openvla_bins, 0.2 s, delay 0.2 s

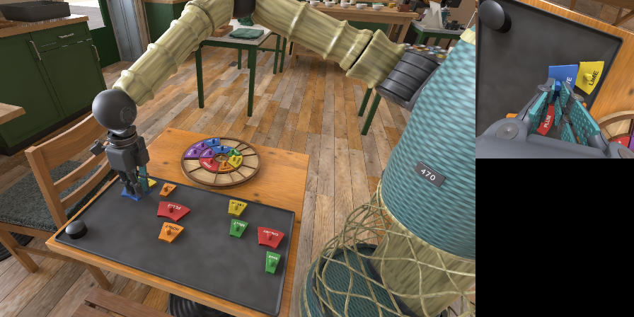R -274 78 678, -4 79 61, 30 -57 77, 12. Base. Camera 1299, 3 -79 -61

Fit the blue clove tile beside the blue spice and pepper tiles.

152 107 147 128 127 127 0 128 128 128
